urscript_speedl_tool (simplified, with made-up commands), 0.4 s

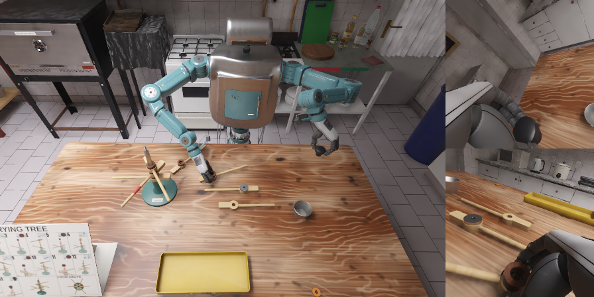R -51 956 718, 46 88 5, 10 1 -100, 37, tips 16 21 125, 22 73 125, 4 72 125. L 403 687 647, 0 100 0, -81 0 59, 33, tips 16 -22 124, 21 -70 125, 4 -68 125. Base. Camera 979, 0 73 69, 100 0 0

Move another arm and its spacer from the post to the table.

right: speedl(in_tool([-0.003, 0.000, 0.004, 0.01, 0.00, -0.01]), a=5)
right: rq_move(196)
right: set_thumb([0.001, -0.008, 0.001])
right: set_index([0.000, 0.006, 0.001])
right: set_middle([0.000, 0.003, 0.000])
left: speedl(in_tool([0.000, 0.000, 0.000, 0.00, 0.00, 0.00]), a=5)
left: rq_move(209)
left: set_thumb([0.000, 0.000, 0.000])
left: set_index([0.000, 0.000, 0.000])
left: set_middle([0.000, 0.000, 0.000])
set_base([0.000, 0.000, 0.000])
